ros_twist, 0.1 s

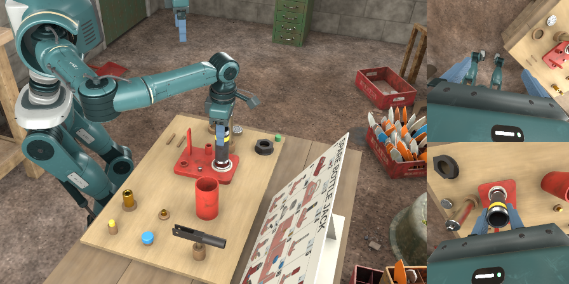R 479 -431 135, 0 0 -100, -39 -92 0, 38. L 413 -54 287, 0 0 -100, 0 -100 0, 110. Base. Camera 296 -1338 828, 14 78 -61, 99 -17 0

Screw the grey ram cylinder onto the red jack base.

right_twist: {linear: {x: 0.000, y: 0.005, z: -0.035}, angular: {x: -0.04, y: -0.01, z: -0.04}}
right_gripper: {position: 0.023}
left_twist: {linear: {x: 0.000, y: 0.000, z: 0.000}, angular: {x: 0.00, y: 0.00, z: 0.00}}
left_gripper: {position: 0.110}
cmd_vel: {linear: {x: 0.000, y: 0.000}, angular: {z: 0.00}}
